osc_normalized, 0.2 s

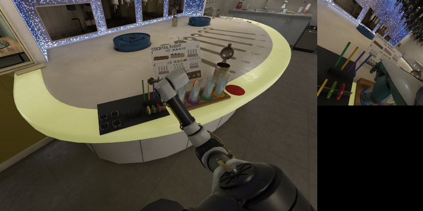R 534 -445 162, 22 -14 -97, 84 -47 26, 42, tips 16 8 124, 15 85 126, 7 43 74, -10 40 66, -21 39 60. Base. Head -35 41. Camera 64 -54 595, 60 -43 -67, -58 -81 0

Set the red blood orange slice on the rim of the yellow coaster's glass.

[0.051, 0.154, -0.169, 0.004, -0.003, 0.224, 0.14, 0.000, 0.000, 0.000, 0.000, 0.000, 0.000, 0.000, 0.000, 0.000, 0.000, 0.000, 0.000, 0.000, 0.000, 0.000, 0.000, 0.000, 0.000, 0.000, 0.000]
